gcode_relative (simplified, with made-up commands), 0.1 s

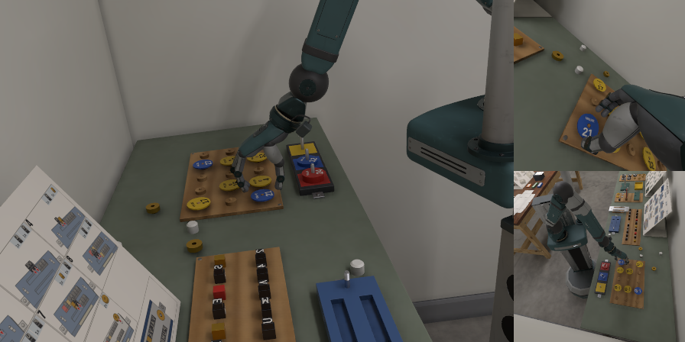R 302 428 43, 0 0 -100, 52 85 0, 55, tips 15 12 124, 21 81 125, 4 82 125. Base. Camera -568 743 508, 85 -30 -42, -38 -92 -11

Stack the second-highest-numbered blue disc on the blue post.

G91 G1 X0.6 Y-0.1 Z-4.1 A0.0 B0.0 C0.0 S54.9
